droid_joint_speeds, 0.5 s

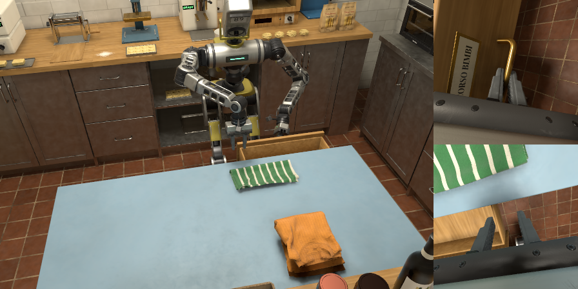R joints 101 17 -110 68 -78 75 49, 561 -92 893, 10 0 -99, 0 -100 0, 40. L joints -18 41 -25 120 -166 34 -55, 366 163 694, 67 -38 -64, -69 -1 -72, 10. Torso joints 347. Base. Camera 1832 -397 1932, -78 12 -62, 18 98 -2

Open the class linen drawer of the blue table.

[0.00, 0.00, 0.00, 0.00, 0.00, 0.00, 0.00, 0.63, -0.14, -0.06, 0.09, 0.05, 0.00, -0.01, -0.10, 0.96, 0.000, 0.000, 0.000, 0.000]
